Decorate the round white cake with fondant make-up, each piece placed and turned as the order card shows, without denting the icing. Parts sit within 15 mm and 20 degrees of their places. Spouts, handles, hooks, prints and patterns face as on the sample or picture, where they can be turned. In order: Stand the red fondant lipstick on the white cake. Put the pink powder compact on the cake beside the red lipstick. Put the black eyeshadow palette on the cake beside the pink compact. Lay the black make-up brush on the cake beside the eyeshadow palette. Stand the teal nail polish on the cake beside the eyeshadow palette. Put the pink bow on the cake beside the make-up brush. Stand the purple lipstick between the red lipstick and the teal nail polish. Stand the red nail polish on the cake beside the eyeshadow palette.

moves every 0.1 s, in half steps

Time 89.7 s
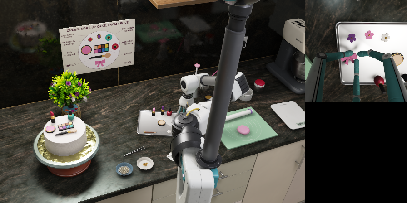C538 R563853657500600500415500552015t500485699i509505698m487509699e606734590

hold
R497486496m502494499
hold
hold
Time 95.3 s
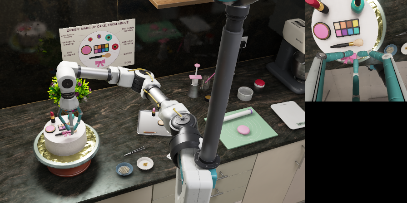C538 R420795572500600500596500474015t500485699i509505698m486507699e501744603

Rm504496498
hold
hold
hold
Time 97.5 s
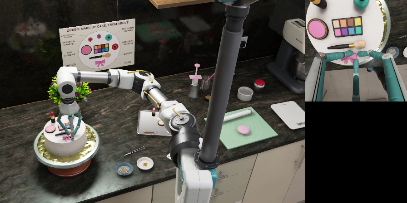C538 R420801572500600500597500477015t500485699i509505698m487508699e502746603

Rt500501500m501499500
Rt500499500m499500500
Rt500498500i501501500m499500500
Rt500498500i502501500m498501500
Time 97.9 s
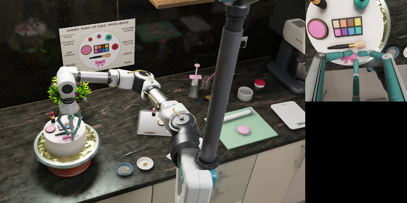C538 R420801572500600500597500477017t500483699i509505698m486508699e502746603

Rt500498500i503502500m498501500
Rt500498500
Rt500499500i504502501
R504494497i504502501
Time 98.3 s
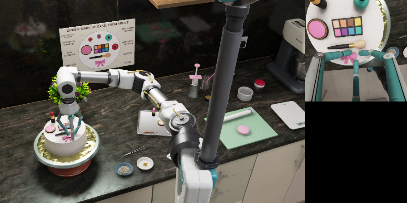C538 R420801572500600500597500477023t500481699i514508699m484509699e502746603

R504484497i504502501m499500500
R504470500t500499500
R515456510
R530450525i501501500
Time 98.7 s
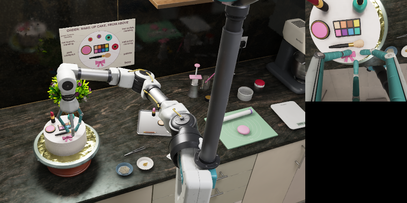C538 R421797573500600500597500477026t500480699i516509699m483509699e502745603

R556458551
R577472572
R592492586
R596504591500502500500
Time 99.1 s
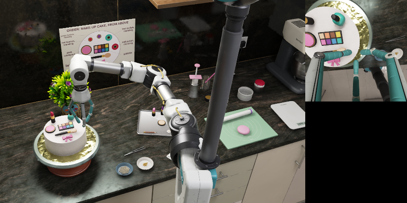C538 R434793586499600500597501477027t500480699i517510699m483509699e515741609

R598514592
R598520592
R598524592500502500500
R596526591500504500500
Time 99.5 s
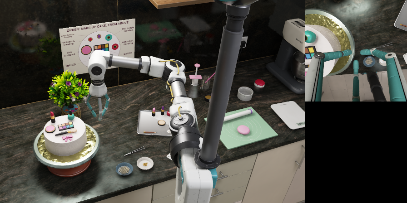C538 R451797603499600500597501476027t500480699i517510699m483509699e537736613

R596528591
R595530590
R595534590500502500500e590470490
R595534590e582478488
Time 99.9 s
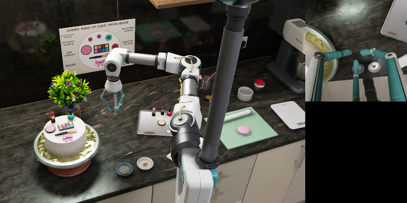C538 R468803619499600500597501474027t500480699i517510699m483509699e556729612

R595536588500504500500
R595538588
R595540590
R593540589500502500500
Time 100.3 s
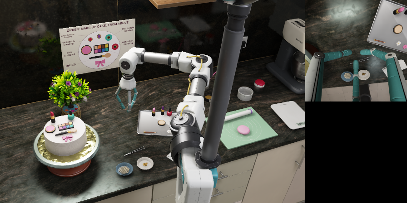C538 R484810635499600499596501473027t500480699i517510699m483509699e569726609

R593540589e541502488
R591540588501504498500e533508490
R591542588
R590544585502504501500
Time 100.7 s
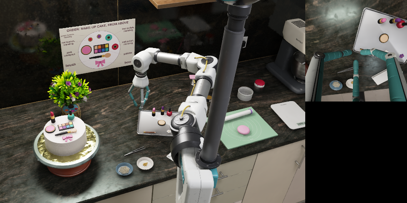C538 R500818651500600499596500471027t500480699i517510699m483509699e576726607

R590546585
R590546585502502501500
R589548587e497534505
R587550586501502498500
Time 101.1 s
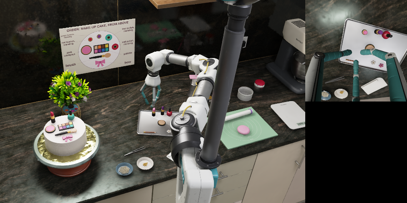C538 R517827667499600499595501470027t500480699i517510699m483509699e579728606

R581550581
R576548573503504499500
R563542559
R551534548
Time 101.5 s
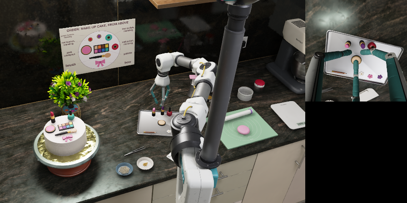C538 R528835679499600499595500468027t500480699i517510699m483509699e577734607

R536524531
R522518519
R510508507
R504502500
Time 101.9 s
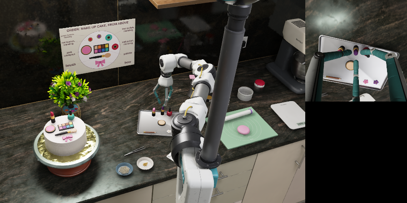C538 R534839684499600500595501468027t500480699i517510699m483509699e575737608

hold
hold
hold
R498506495t500499500i501501500m499501500
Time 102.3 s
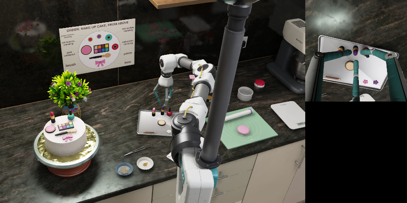C538 R534839684499600500595501468027t500480699i517510699m483509699e576737608

R497516494
R497532494500502500500
R498540492
R498542492
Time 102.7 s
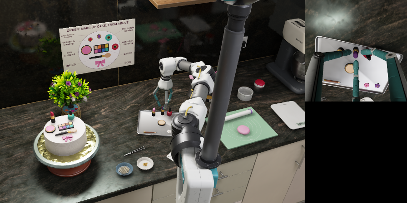C538 R534845684499600500595501467029t500479699i518511699m482510699e574739608

R497538494
R498528495
R500518496
R501508494
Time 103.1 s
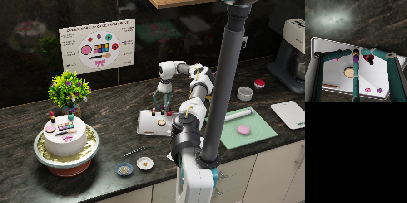C538 R533850684499600500595501467029t500479699i518511699m482510699e572742609

hold
R499498493
R499498493498500499500
Re482520504
hold
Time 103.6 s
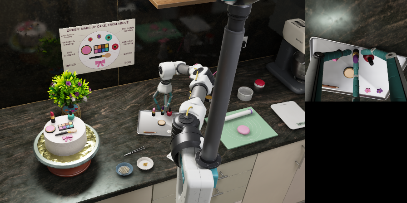C538 R533851684500600500595500467029t500479699i518511699m482510699e572742609

hold
hold
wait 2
R498496492
R496496491
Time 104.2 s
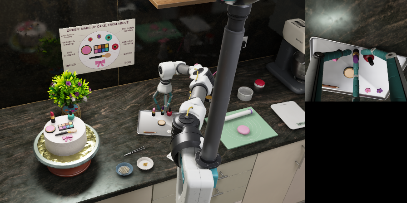C538 R533851684500600499595500467029t500479699i518511699m482510699e572743609

hold
hold
hold
Rt500502500i498499500m502499500
Rt500508500i494496500m504498500
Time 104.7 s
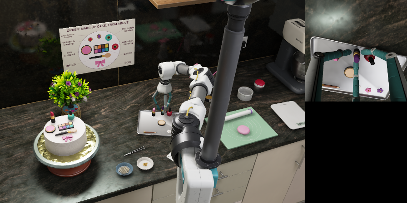C538 R533851684500600499595500467028t500479699i518511699m482510699e572743609

Rt500506500i492495500m504498500
Rt500505500i496498500m504498500
Rt500504500i497498500m504498500
Rt500501500i501500500m504498500
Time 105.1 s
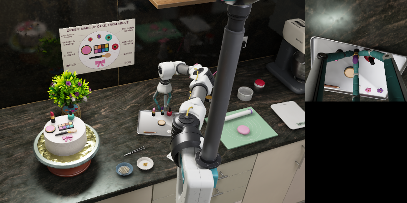C538 R533851684500600499595500467016t500486700i512507699m487508700e572743609

Rt500503498i495496498m504497498
Ri493496498m504497498
Rt500505499m504497498
R501494494
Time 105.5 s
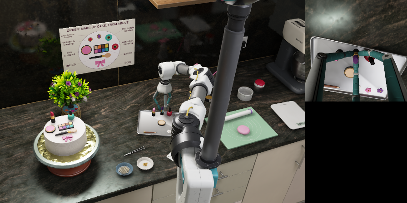C538 R533851684500600499595500467014t500486699i511507699m488507699e572743609

R501490494
R501480494
R499472493
R499456493
